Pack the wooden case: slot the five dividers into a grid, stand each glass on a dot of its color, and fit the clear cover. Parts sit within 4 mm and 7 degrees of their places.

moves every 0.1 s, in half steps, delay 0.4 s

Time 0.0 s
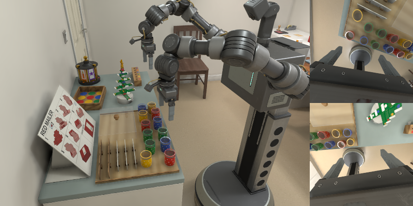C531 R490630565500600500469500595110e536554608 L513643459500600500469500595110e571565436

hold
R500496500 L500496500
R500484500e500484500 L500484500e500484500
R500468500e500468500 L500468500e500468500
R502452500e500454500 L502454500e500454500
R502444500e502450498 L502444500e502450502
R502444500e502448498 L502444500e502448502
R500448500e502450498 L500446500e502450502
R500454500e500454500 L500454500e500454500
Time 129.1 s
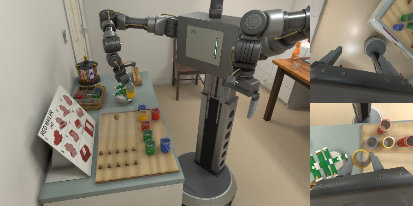C531 R463663550537592511529500404048e433573599 L575618426500600500445500583110e635536420

R401500530500572500500
R404500535501572503500
R403500543501572503500
R403498550500574500500e517510550
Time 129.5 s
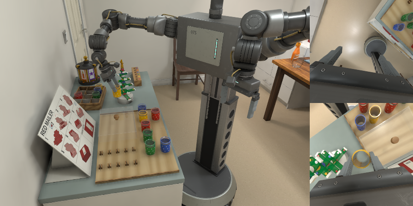C531 R441663552537592492479500402048e435575612 L575618426500600500445500583110e635537421

R406498553500572500500e513506549
R407500557500572500500e515506543
R407502564502574501500
R408500566499574502500
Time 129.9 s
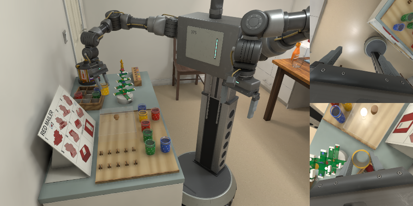C531 R421663559529593475435500424048e438578623 L575618426500600500445500583110e635537421

R410498567499572502500
R409500571500572500500
R409500571502572501500
R411502571502572501500
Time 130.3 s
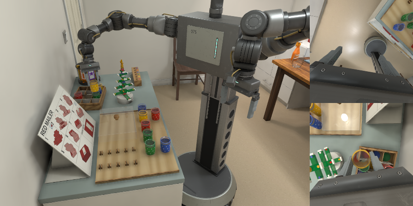C531 R402663571514592464406501465048e441580631 L575618426500600500445500583110e635537420

R420516564501566503500
R431530555499558502500
R456538536500536500500
R480534516500516500500
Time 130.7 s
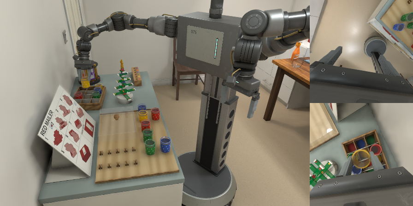C531 R384663585495592462401501514048e443582636 L575618426500600500445500583110e635536420

R495522503
hold
hold
hold
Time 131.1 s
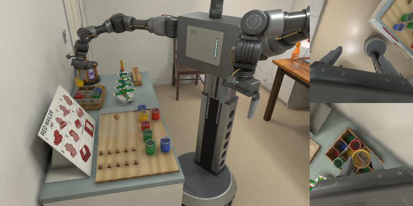C531 R371668596481592467414501551048e442585635 L575618426500600500445500583110e635536420

hold
R500510500
R500520500
R502536501e496508492
